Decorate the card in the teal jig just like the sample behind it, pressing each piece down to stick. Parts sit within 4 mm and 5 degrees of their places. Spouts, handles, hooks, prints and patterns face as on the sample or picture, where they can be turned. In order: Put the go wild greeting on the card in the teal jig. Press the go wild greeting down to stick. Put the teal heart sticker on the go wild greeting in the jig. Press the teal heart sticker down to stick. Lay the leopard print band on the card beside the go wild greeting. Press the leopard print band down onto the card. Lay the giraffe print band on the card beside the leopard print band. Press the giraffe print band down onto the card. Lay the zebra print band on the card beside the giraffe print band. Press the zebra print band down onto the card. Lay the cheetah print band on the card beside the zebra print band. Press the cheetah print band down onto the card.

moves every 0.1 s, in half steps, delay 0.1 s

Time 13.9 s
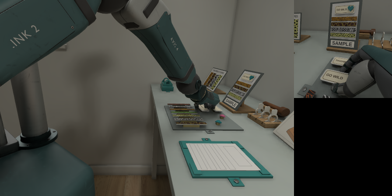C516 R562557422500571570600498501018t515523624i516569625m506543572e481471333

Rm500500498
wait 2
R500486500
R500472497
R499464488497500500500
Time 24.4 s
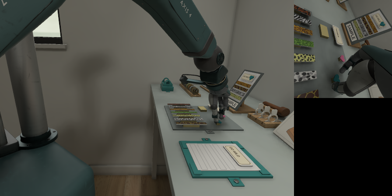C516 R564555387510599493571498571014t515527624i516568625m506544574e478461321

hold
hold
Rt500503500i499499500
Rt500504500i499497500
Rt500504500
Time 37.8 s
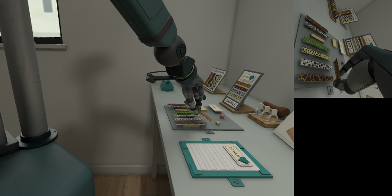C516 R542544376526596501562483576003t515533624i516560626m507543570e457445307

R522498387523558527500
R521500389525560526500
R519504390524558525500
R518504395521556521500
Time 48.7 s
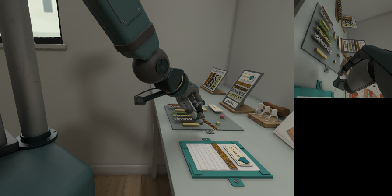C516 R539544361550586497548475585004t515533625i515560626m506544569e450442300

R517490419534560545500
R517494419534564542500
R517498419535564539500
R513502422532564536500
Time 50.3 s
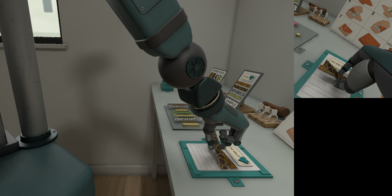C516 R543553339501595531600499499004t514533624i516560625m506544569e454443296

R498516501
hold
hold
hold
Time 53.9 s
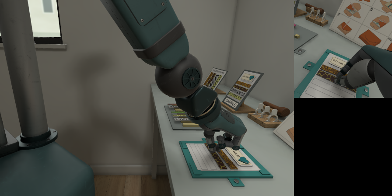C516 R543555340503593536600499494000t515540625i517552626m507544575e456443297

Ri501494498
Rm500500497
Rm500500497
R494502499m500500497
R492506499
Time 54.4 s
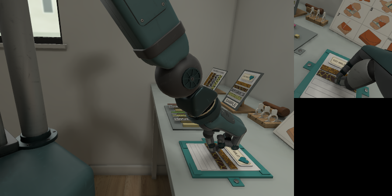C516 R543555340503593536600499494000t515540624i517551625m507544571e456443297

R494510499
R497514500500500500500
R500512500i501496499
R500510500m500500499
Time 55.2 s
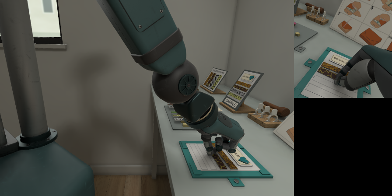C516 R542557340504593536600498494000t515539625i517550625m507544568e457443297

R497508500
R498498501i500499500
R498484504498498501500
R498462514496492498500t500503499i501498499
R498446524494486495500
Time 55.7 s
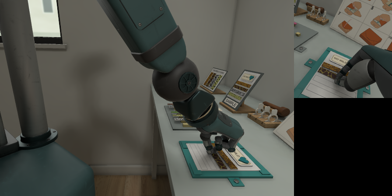C516 R542555340503593535600499495000t515539624i517551626m507544568e456443297

R497456540490478493500
R497476555484468489500
R497490578479456483500
R493496596477448480500
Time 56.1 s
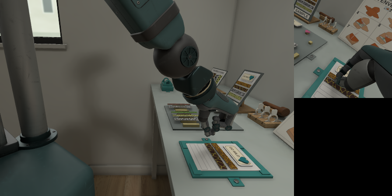C516 R541547348503596528599493512000t515539624i518551625m507544568e451442297

R490500606475444477500
R489500611473442475500
R488500612474442472500t500500499i500501501m500500502
R486500611475444471500t500495500i499507501m500500504
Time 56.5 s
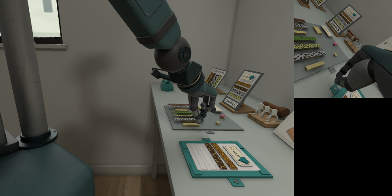C516 R541547368511599512584484552000t515539624i518551625m507544568e456444304

R486502611477446470500t500492501i499511501m499500506
R486502611479446469500i498511500
R485502609477448467500
R486504607479450466500i499503499m500500501
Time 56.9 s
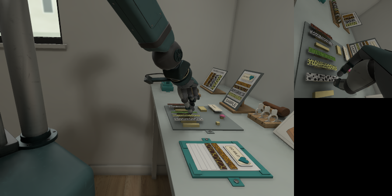C516 R539547390530595502552482584003t515533624i517559627m506544573e460448314

R484508605481452465500
R486514601482454466500
R488516587485462471500
R489516568489470476500t500501500
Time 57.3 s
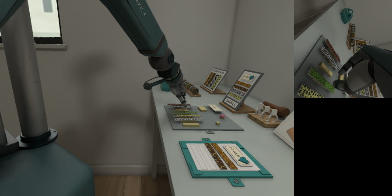C516 R538548412552585502514489598007t515531624i516562626m506544574e464455325

R492512546492480483500
R495508529496488491500
R495504514499494496500
hold
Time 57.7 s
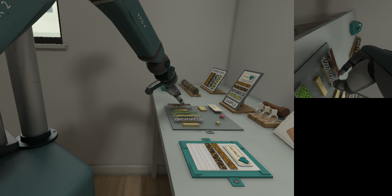C516 R537550423562578506497495600006t515532624i516562626m506544574e465459332

hold
hold
R500504500t500498500i499502500
R500508500
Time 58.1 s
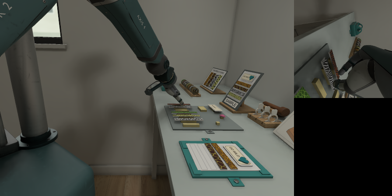C516 R537551424563578507496495600006t515532624i516562626m506544574e465460332

Rt500499500
hold
hold
R499510498
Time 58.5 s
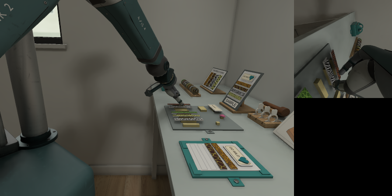C516 R537552424563578507496495600008t515531624i515563626m506544574e465460333

R500520497500500500500
R500524497
R500522500
R500512500
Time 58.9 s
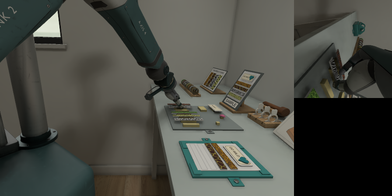C516 R537556423563578507496495600008t515531624i515563626m506544574e466461334

R500504500t500505500i500495500
hold
R498500501t500501500i500499500
Rt500502499i500497499m500500498
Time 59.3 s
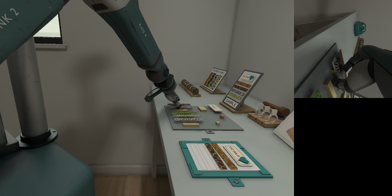C516 R537557424563578507496495600004t515534625i515561626m506544574e467462334

Rm500500497
Rt501505499i501495499
Rm500500497
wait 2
R500486500
R500474497
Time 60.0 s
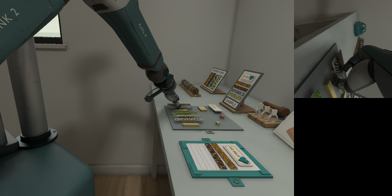C516 R537557424563578507496495600003t515534624i516560626m506544570e467462334

R500462490501504502500
R501462479503508508500
R501470459505516514500
R503480438510524520500
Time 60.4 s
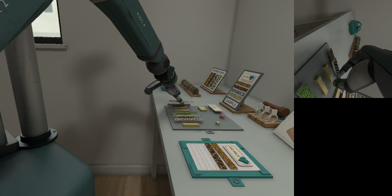C516 R537549421560580506500493600003t515534625i516560626m506544570e465459331

R506482415512534526500
R508482398516542531500
R506484390517546532500
R507484387518548534500
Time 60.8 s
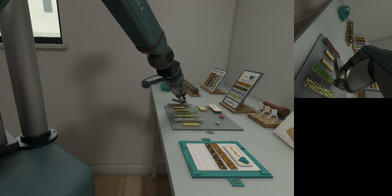C516 R537546402544590501529485595003t515534625i516560626m506544570e461451321

R510486384520550533500
R510490382520552530500
R509492380520554530500
R508496381522556529500
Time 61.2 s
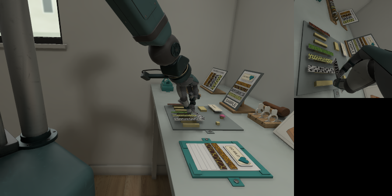C516 R537544378522597503565483574003t515534625i516560626m506544570e456445308

R509500380522558529500
R509500380522558526500
R506502380523558523500
R506504385521558521500
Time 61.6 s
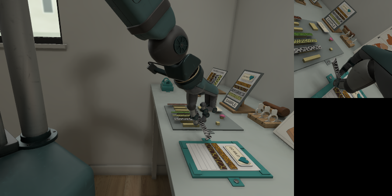C516 R537543354506599515592489538003t515534625i516560626m506544570e449442298

R506506400519550518500
R507510420515540513500
R504516449509526508500
R503522478506514505500
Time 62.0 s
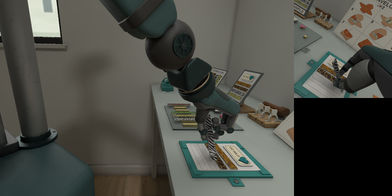C516 R538545336502596528600497504003t515534625i516560626m506544570e444440292

R503526500504506502500
R502526513504502499500
R500526520504500499500
R499528521504500499500
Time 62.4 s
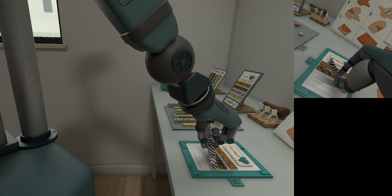C516 R538550337502595531600498499003t515534625i516560626m506544570e448441294

R500528513503500500500
R499524506
R498514501
hold
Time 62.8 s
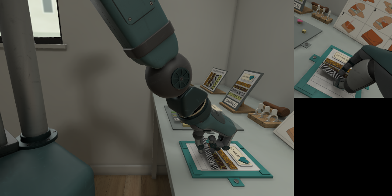C516 R538556340501595533600499499003t515534625i516560626m506544570e453442296

hold
hold
R500500500507508500500t501509498i501492498m500500499
R499500498513514500500t502514496i502487496m500500497
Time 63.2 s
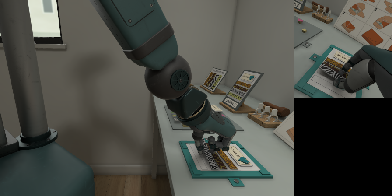C516 R538556340502594533600499499003t515534625i516560626m506544570e453442296

R499500498510510500500t502517494i502484494
Rt501512496i501488496
Rt500504499i500496499m500500501
Rt500498500i500502500m500500502
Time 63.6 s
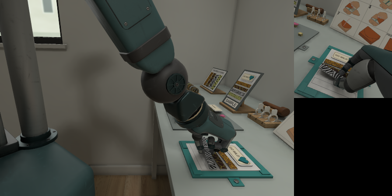C516 R538556340504592538600499492002t516535624i516560626m506544568e453442296

Rt500496500i500504500
Rt500494500i500505500
Rt500495500i500505500m500500502
Rt500497500i500502500m500499503
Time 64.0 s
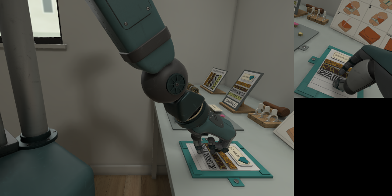C516 R538556340504592538600499493009t515530624i516564626m506544570e453442296

Rm500499504
Rm500500502
Rm500500502
hold
R500494500
R500490500t500505500i500494500
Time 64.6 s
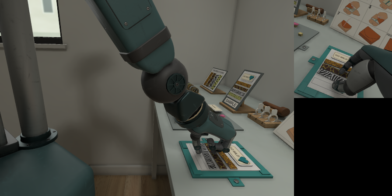C516 R538556340504592538600499493011t515529624i516565626m506543574e453442296

R499492498
Rt500505500i500493500
Rt500505500i501493500
Rt500504500i501493500
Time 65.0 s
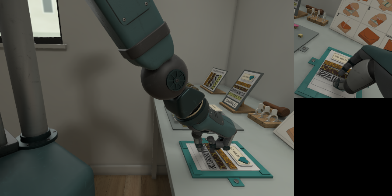C516 R537554340504592538600499493004t515533624i516560626m506543574e452442296

Rt500505500i501493499
Rt500505500
Rt499505500i500497499
Rt500505500
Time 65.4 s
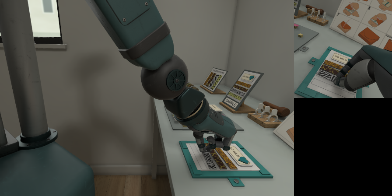C516 R537555340504592538600499493000t516538625i517552625m506543574e452442296

Rt500504499i501495499
Rt500504498m500500497
Rt500504498i501494498
Rm500500497
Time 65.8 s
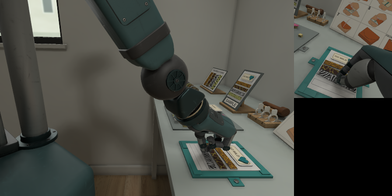C516 R537555340504592538600499493000t515540625i517552626m506544574e452442296

Rm500500498
R500494497498500501500t500503499i500498499m500500499
R497488492495498504500t500499500i499503500m500500502
R491490484488494511500t500497500i499506500m500500504
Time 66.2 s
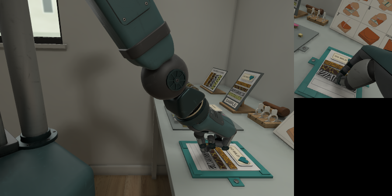C516 R537554339503592538600499493000t515540624i517551625m506544570e452442296

R483496475482492519500t500497500
R479500469477488523500
R480500467478488524500
R485500474485490519500
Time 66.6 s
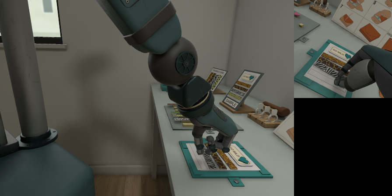C516 R534553334490596526599510498000t515537624i516556625m506544574e449441294

R489500483490494513500
R496506491495496506500
R500514497
R504518499
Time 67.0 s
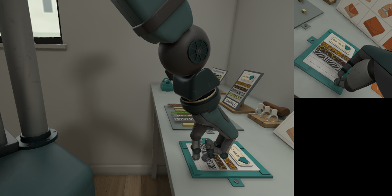C516 R531554330479596517598521502000t515537624i516557625m506544574e449441294

R504514499
R506508498
R509502498
R509500498500500500500
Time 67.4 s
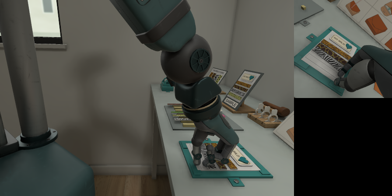C516 R532557330479596517598521502000t515537624i516557625m506544574e452442295

R507500500
hold
Ri500501500
hold
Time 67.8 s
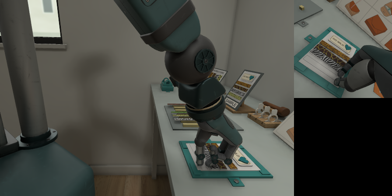C516 R533557330479596517598521502000t515537624i516556625m506544574e453442295

hold
R497492500
R496484501
R496480505502500499500
